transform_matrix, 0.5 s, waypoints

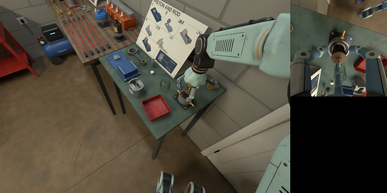R 459 157 74, 0 0 -100, -64 77 0, 62, tips 0 -39 146, 33 19 146, -34 19 147. Base. Camera 44 233 580, 52 18 -83, 33 -94 0
matrix: -0.770 -0.638 0.002 0.459 -0.638 0.770 0.001 0.157 -0.002 0.000 -1.000 0.074; gripper: 0.062; thumb: 0.000 -0.039 0.146; index: 0.033 0.019 0.146; middle: -0.034 0.019 0.147
base: 0.000 0.000 0.000

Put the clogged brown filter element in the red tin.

matrix: -0.772 -0.636 0.004 0.459 -0.636 0.772 -0.002 0.157 -0.001 -0.004 -1.000 0.075; gripper: 0.046; thumb: 0.000 -0.031 0.146; index: 0.026 0.015 0.146; middle: -0.026 0.016 0.147
